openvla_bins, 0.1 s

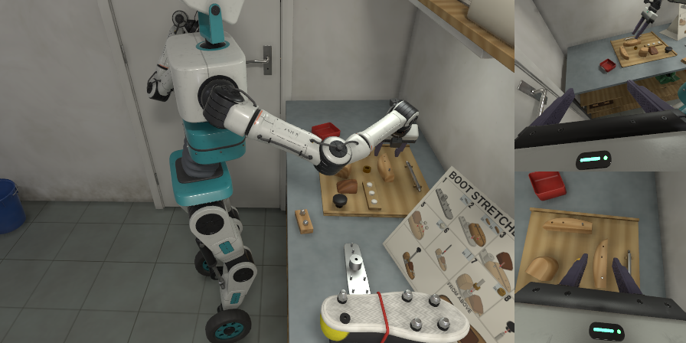R 470 -69 1303, 12 40 91, 99 5 -15, 60. L -95 -477 1501, 82 52 25, -15 61 -77, 128. Base. Camera 843, -4 -80 -60

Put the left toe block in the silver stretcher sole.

127 131 125 127 124 126 119 128 128 128 128 128 128 255 128 128 128
